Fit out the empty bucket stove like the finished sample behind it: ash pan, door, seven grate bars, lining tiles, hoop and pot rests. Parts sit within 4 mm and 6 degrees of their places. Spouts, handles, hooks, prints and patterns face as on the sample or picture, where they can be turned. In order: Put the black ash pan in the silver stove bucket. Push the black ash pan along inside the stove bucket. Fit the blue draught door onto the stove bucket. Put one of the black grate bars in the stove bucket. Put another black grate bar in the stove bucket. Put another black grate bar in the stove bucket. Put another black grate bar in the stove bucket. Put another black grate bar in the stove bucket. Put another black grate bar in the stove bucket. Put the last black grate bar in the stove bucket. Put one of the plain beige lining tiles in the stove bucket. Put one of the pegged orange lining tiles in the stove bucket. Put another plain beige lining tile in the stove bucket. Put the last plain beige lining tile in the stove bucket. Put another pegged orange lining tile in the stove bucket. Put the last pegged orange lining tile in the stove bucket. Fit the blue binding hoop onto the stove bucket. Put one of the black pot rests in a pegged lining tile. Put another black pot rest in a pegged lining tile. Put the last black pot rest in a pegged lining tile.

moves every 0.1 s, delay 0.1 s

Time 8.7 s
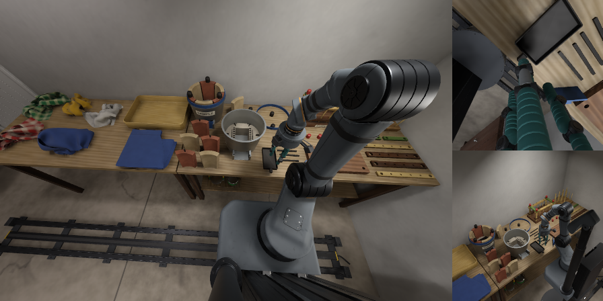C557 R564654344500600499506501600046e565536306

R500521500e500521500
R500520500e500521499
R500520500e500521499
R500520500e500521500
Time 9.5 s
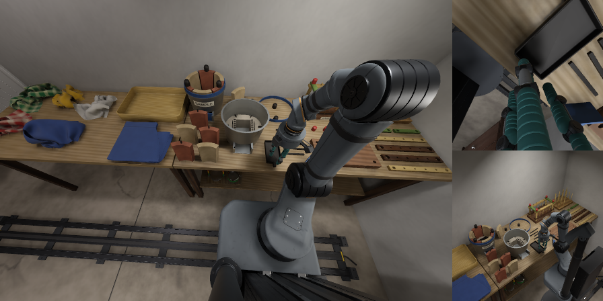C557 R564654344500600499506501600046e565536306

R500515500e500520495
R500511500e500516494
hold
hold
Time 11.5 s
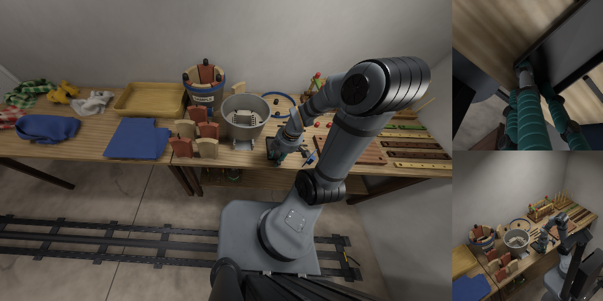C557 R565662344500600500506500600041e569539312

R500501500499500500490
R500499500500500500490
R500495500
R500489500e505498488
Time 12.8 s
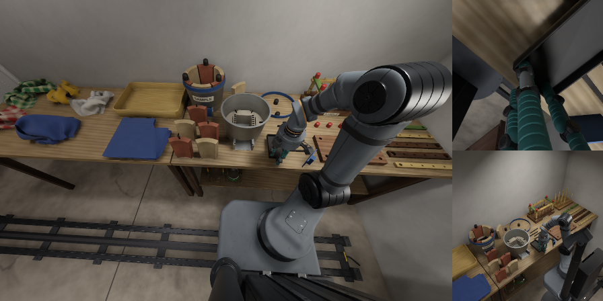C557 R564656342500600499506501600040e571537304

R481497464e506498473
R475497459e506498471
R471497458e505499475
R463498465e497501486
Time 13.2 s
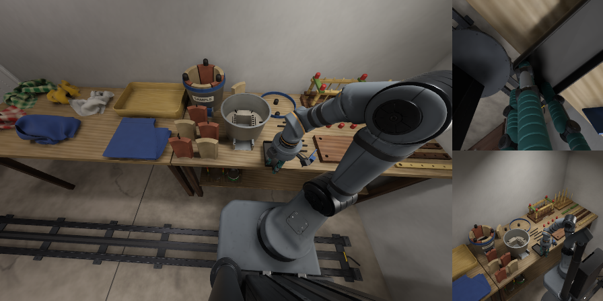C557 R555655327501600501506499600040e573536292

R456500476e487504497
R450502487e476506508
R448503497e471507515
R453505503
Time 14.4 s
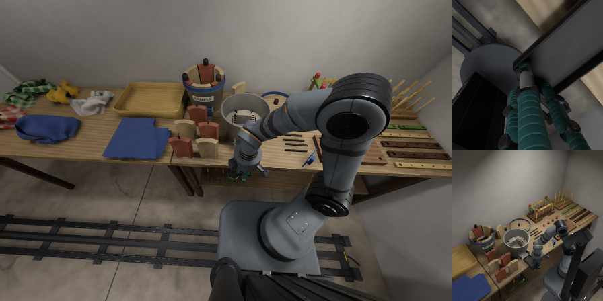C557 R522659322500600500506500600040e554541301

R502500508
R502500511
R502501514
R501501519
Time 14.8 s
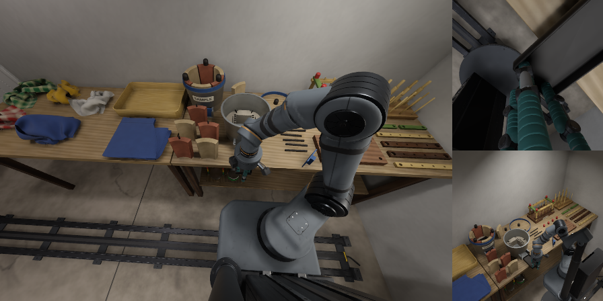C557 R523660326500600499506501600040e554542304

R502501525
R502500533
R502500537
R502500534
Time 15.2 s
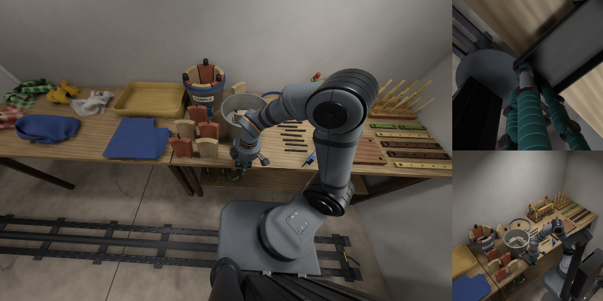C557 R524660338500600499506501600040e553544312

R502500527
R501501519
R501501513
R501501507
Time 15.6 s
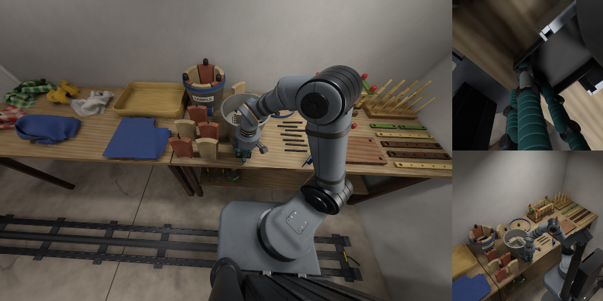C557 R524661349500600499506501600040e552546317

R501500502501500500500
R500500500
hold
R500500500500500500510
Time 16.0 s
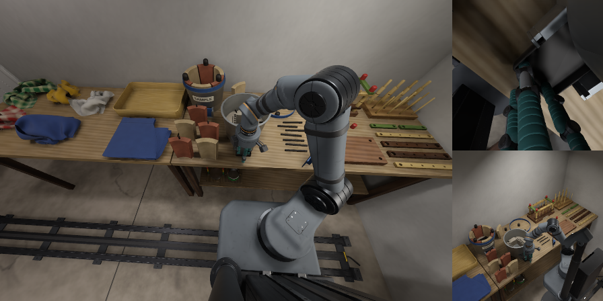C557 R524661350500600500506500600040e552546317

R500500500500500500507
hold
hold
R500499500
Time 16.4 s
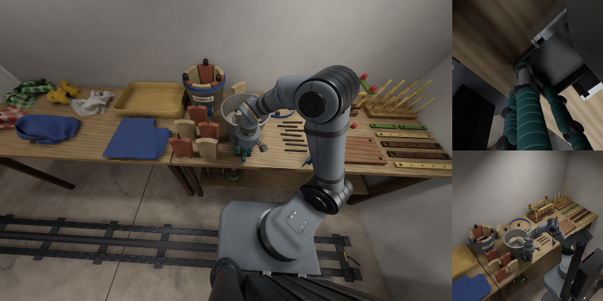C557 R524661350500600500506500600047e552546317

R500494500
R500488499
R500484497
R499485493
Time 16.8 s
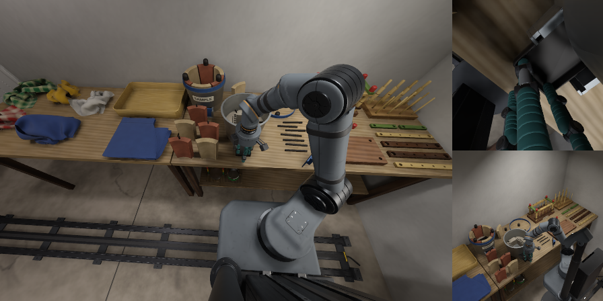C557 R524656349500600500506500600047e553544315

R498492479504500500500
R498500467509500499462
R500507470512500499500
R500513483511500499500
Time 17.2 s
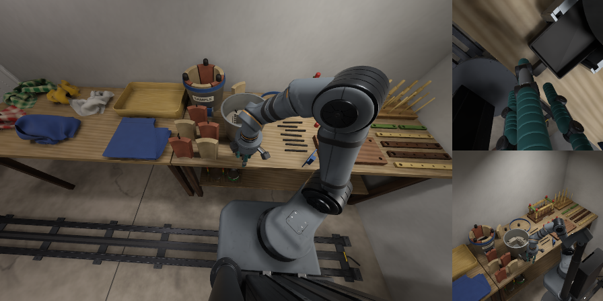C557 R524656339501599512506488599044e556541304

R500515495509500499500
R499513500506500500500
R499507501503500501500
hold
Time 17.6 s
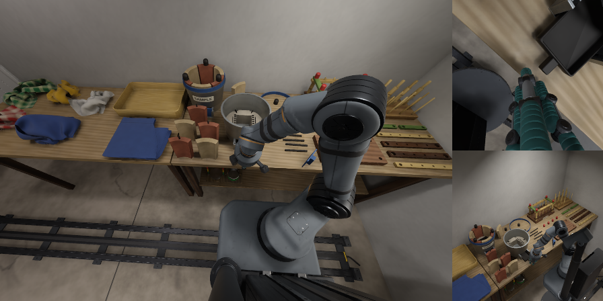C557 R524661338502598522505478597015e553542302

hold
hold
R500500505501500500500
R501500513503500500500
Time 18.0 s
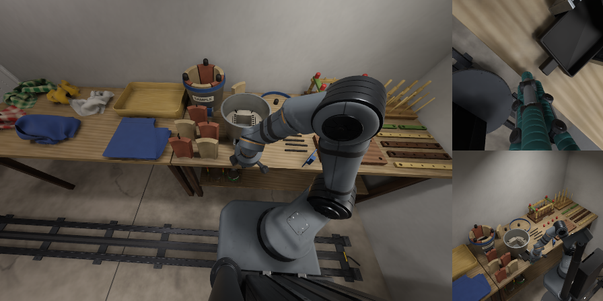C557 R524661339501597523505477597008e553543302

R502501524506500499500
R502501533509501499500
R501500538510500500500
R502500537509500500500
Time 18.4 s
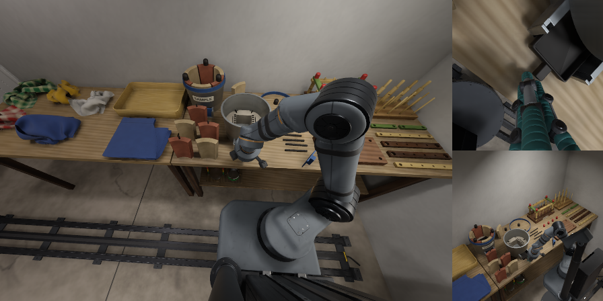C557 R525661351502594533505467594008e552545304

R502500528507500500500
R501499518505500500500
R500499509
R500499503502500500500
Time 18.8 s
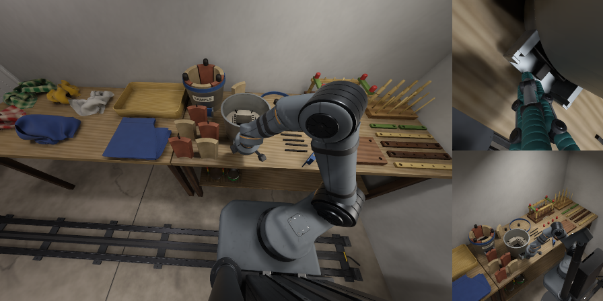C557 R525661360502592540505460592008e551548306

hold
hold
R500500502
R500501504
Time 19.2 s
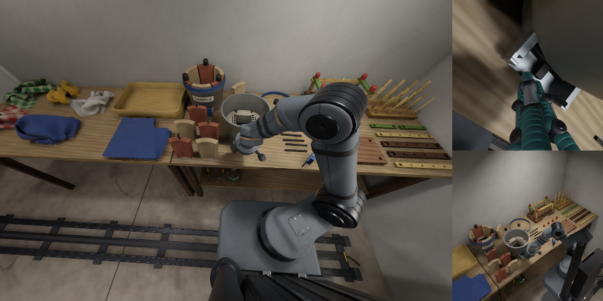C557 R525661360503591541505459591008e551548306

R500500504
R500500501
R500500497
R500499493
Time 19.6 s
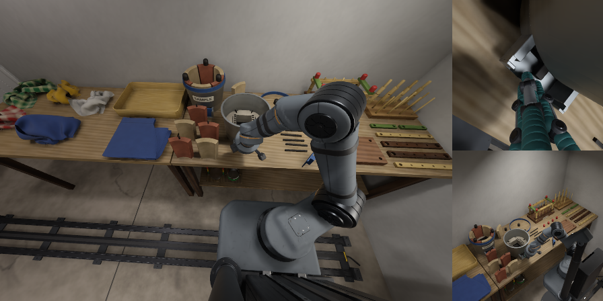C557 R525661361503591541505459591008e551548306

R499496487498500500500
R499495482496500500500
R499496488
R500499496
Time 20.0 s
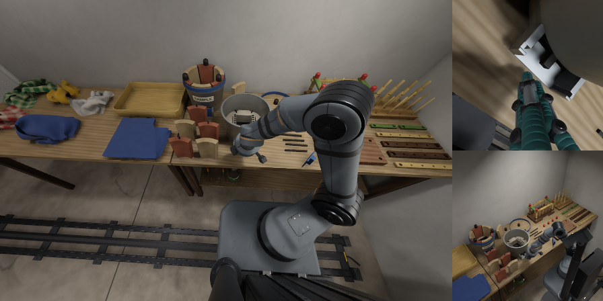C557 R525659355502593538505462592008e552546304

hold
hold
R500496493498500500500
R499489486497500500500
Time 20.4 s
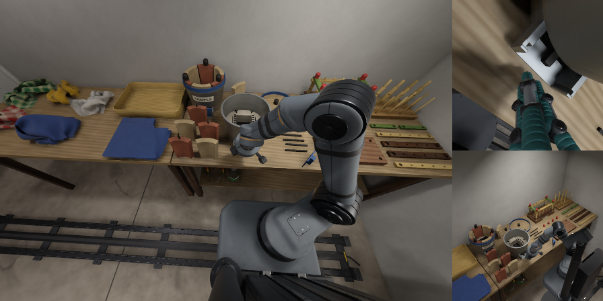C557 R525659354502593537505463593008e553545303

R499476480496500500500
R500466477495502500500
R505466482496509503500
R510472490497518507500
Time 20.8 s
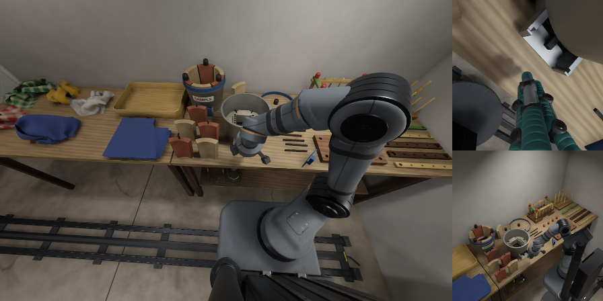C557 R525646346502595532511468594008e561538297

R515482496498526509500
R519489499499531511531
R520493499500532511500e516500484
R520495498499532511500e513500484
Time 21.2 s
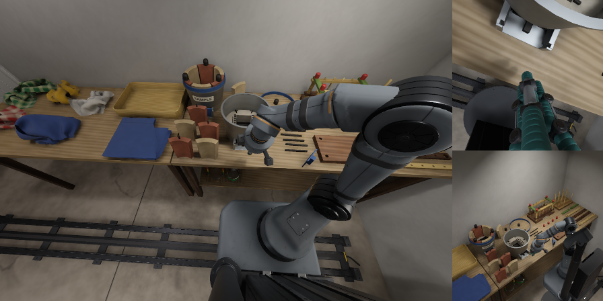C557 R532640344500595530549474583011e568537292

R519497498499532511500
R519498499499532512500
R520498498499532511500
R520497498499532511500
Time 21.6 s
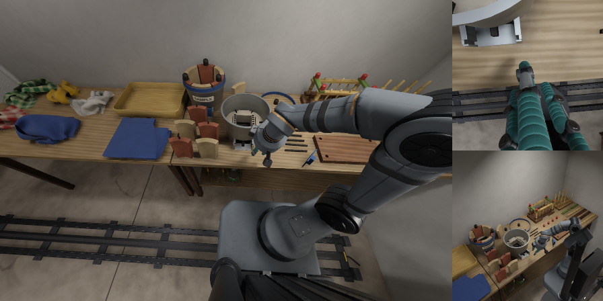C557 R541639343498596529589489545039e575537284

R519498498498532511500
R519499499498532511500
R520500499498532511500
R520500498498532511500
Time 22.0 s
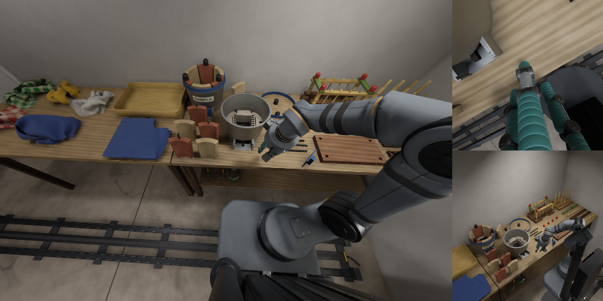C557 R548639343496596528600503503039e578537280

R520499498498532511500
R519499498497532510500
R519500498497532510500
R519500498497532510500
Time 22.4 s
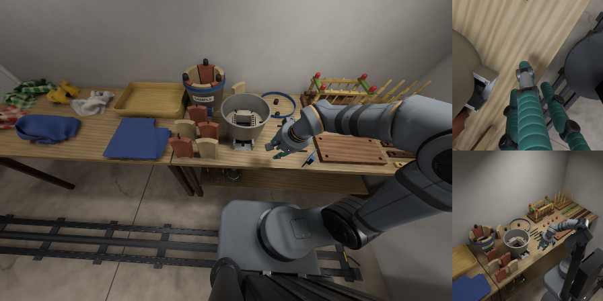C557 R558638342493596527584520450039e581536275

R520500498497532510500
R520500498497532510500
R520500498497532510500
R520500498496532510500
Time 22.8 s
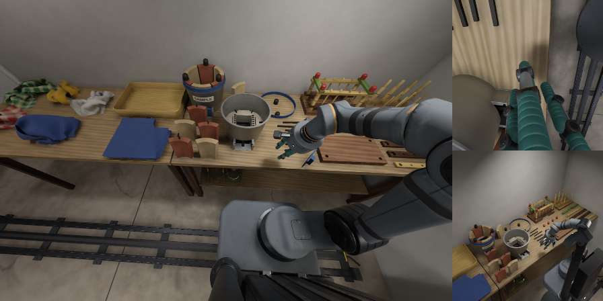C557 R566638341491596526547527416039e583536272

R519500499496532510500
R519500499496532510500
R519500498496532510500
R520500498496532510500
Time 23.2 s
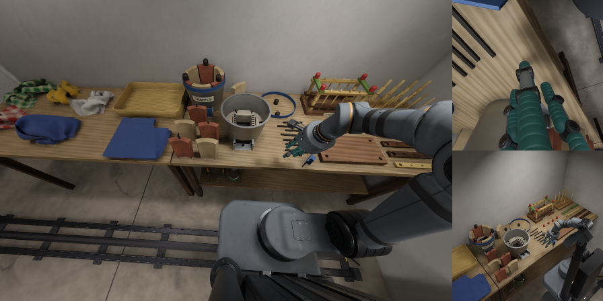C557 R575638340489596525497525403039e585537271

R520500498495532510500
R520500498495532509500
R519501498495532509500
R519501498495532509500
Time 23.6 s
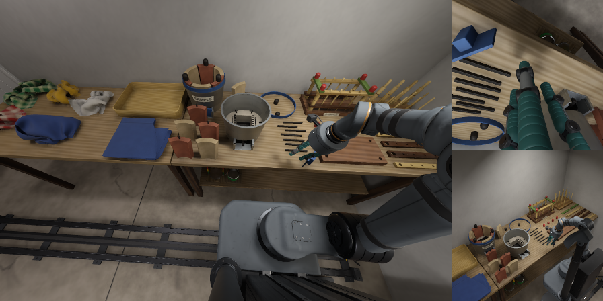C557 R583638339486596524448514416039e586537271

R520501498495532509500
R520500498495532509500
R519501498494532509500
R519501499494532509500
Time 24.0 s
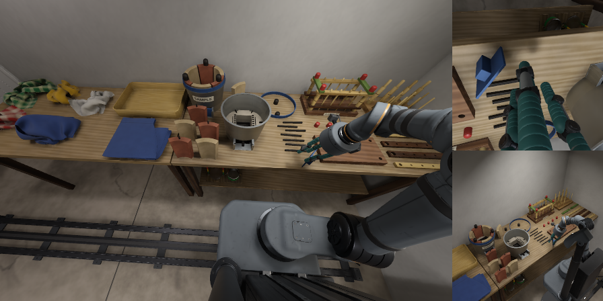C557 R592639338484596524413498450039e589537272

R519502499494532509500
R520502498494532509500
R520503498493532509500
R519503498493532509500
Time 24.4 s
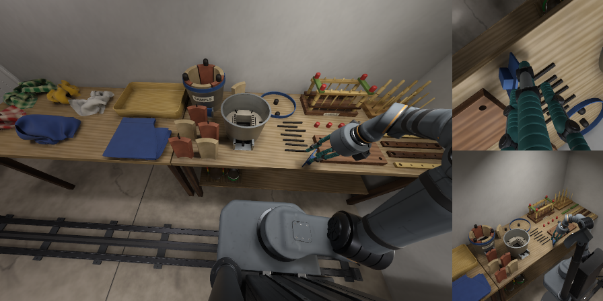C557 R600639337481596523402482497039e593538275

R519504498493532508500
R519505498493532508500
R519507498493531509500
R519510498493530508500
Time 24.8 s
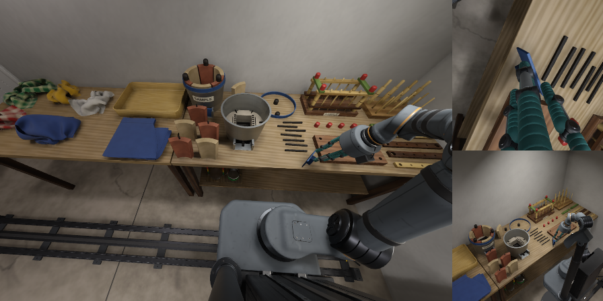C557 R608642336479595522416471545039e597540278

R515512499494523506500
R509512500496515503500
R504508500498507501500
hold
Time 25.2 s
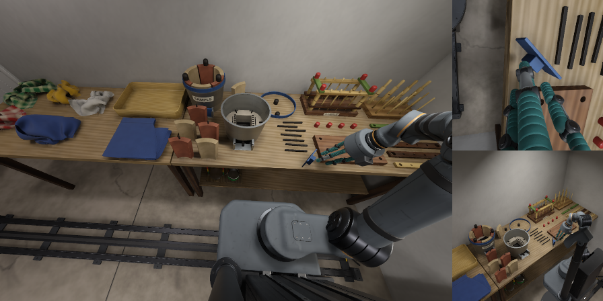C557 R613646336478595521432470567039e601541282

hold
hold
R497508502
R494517505
R493519506
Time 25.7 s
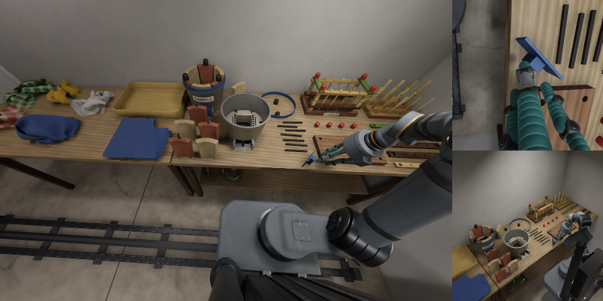C557 R612649337478595521432470567039e602542284

R495516504
R497513502501501500500
R498512502
R498510502500500500500
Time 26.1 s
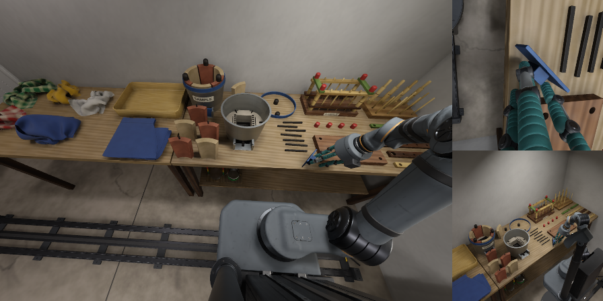C557 R610656338479595522432469567039e603544288

R498508502
R499504502
R499501501
hold
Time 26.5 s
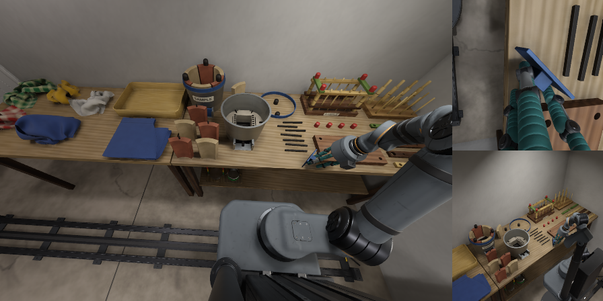C557 R609658339478595521432470567039e604545290

R500500500
R500500500500500500461
hold
hold
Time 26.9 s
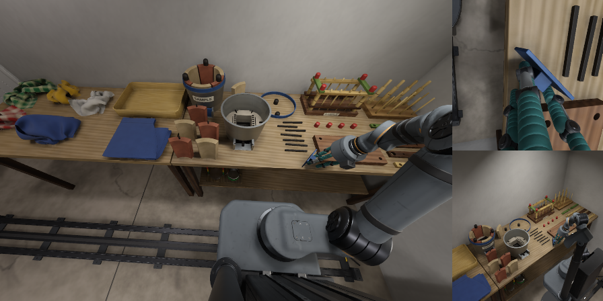C557 R609658339478595521432470567036e604545290

hold
hold
hold
hold
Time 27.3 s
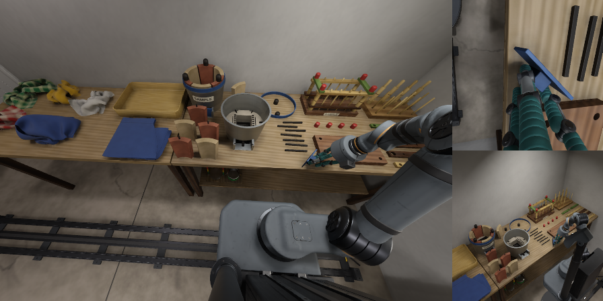C557 R609658339478595521432470567029e604545289

hold
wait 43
R500496500
R500491500
R500486500
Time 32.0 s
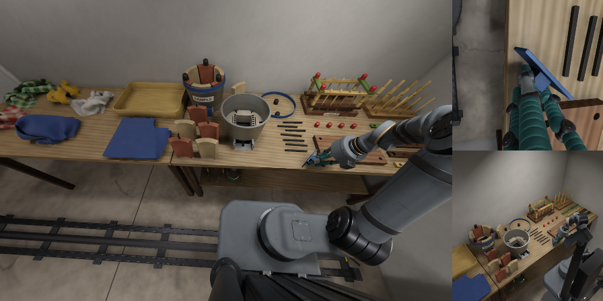C557 R609658339478595521432470567029e603545289

R500484500
R500489500
hold
hold
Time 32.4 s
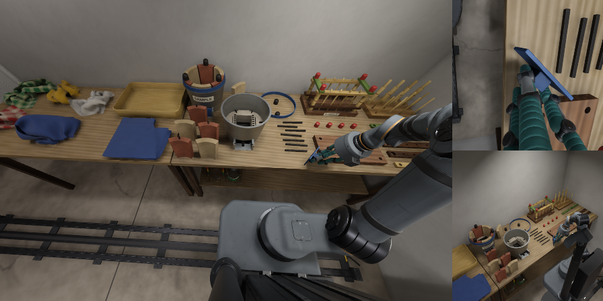C557 R609652339479595521432470567029e601542287

hold
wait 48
R496498500502493498500
R491497501504485496500
R488496501505479494500
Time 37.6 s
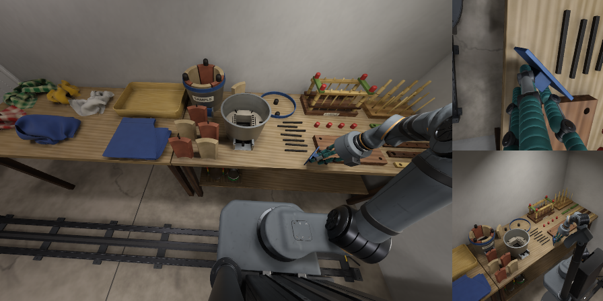C557 R608652339479595522427470561029e600542286

R486495501505476494500
R486495501506476494500
R486495501506476493500
R486495501506476493500
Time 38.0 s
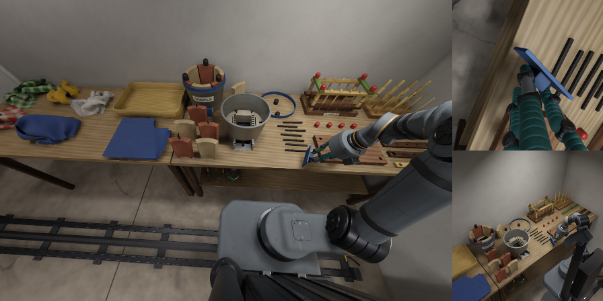C557 R602650340481596522408475529029e596540283

R485495502505475494500
R485496501505475494500
R486496501505476493500
R486495501505476493500
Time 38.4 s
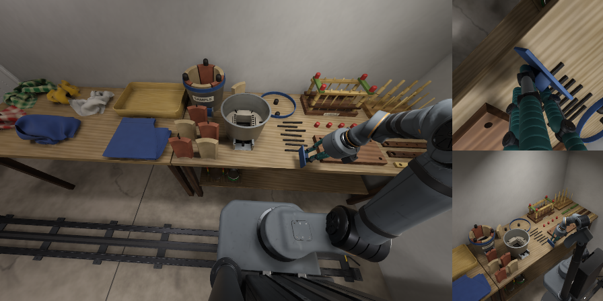C557 R596649340482596523402484491029e592539281

R486495502505475493500
R485496501504475493500
R485496501504476493500
R486496501505476494500
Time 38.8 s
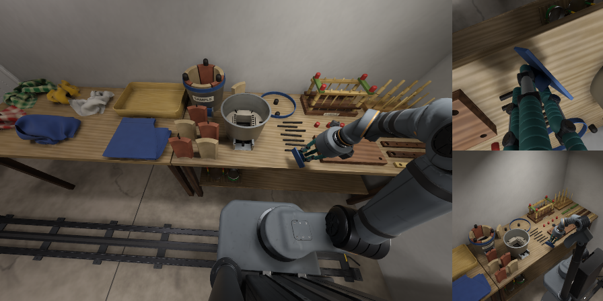C557 R590647341485596523411497455029e589538280

R486496501505475494500
R486496501504475493500
R486497502504476493500
R486497502504476493500
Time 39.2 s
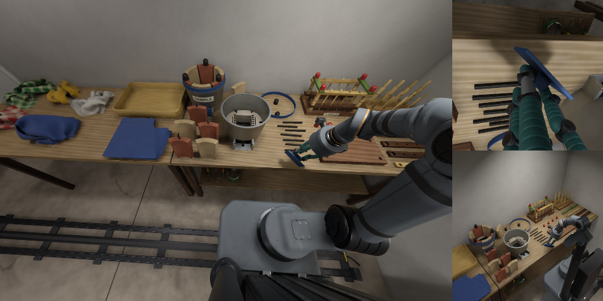C557 R584645341486596524434509425029e587537278

R485497501504476493500
R485498501504476493500
R486499501503475493500
R486499501503475493500
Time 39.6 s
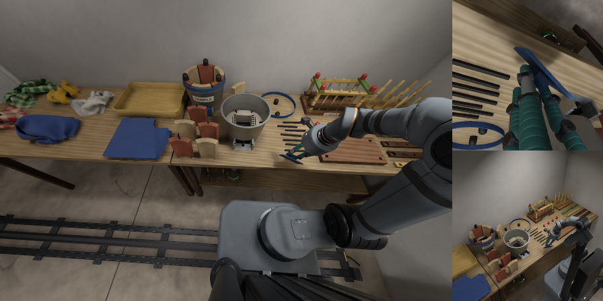C557 R578644342488596525468520408029e585537278

R485498502503476492500
R485498501504476492500
R486499501503475493500
R486499501503475493500
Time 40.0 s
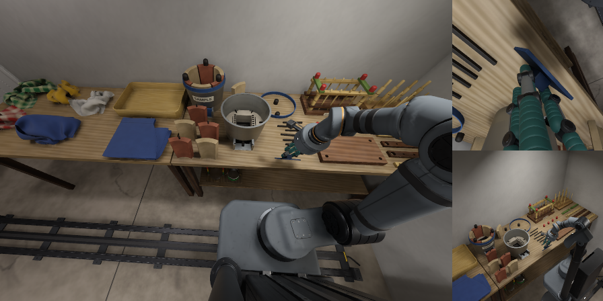C557 R571644343490596526507527404029e584536278

R486499502503476493500
R485499501503476492500
R485499501503476492500
R486498501503475492500
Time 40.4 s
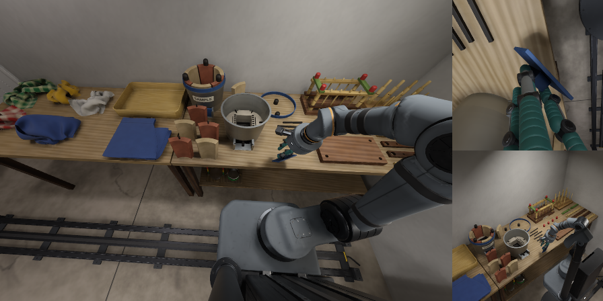C557 R565644343491596527544528415029e582536279

R486498501502475492500
R486499501502476492500
R485499502502476492500
R486499501502476492500
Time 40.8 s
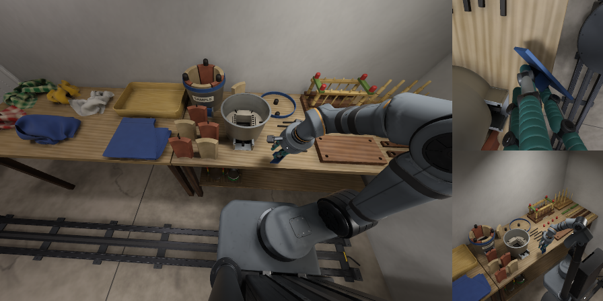C557 R559643344493596527576523439029e581536281

R486499501502475492500
R485499501502475492500
R485499501502476492500
R485499501502476492500
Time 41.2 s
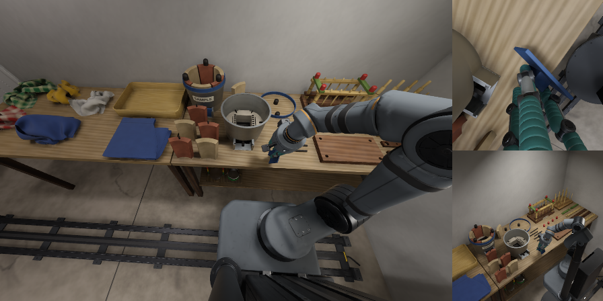C557 R553643345495596528595513472029e579536283

R486499501501476492500e494502504
R486499501501476492500
R486498501501475492500
R486499502502475492500
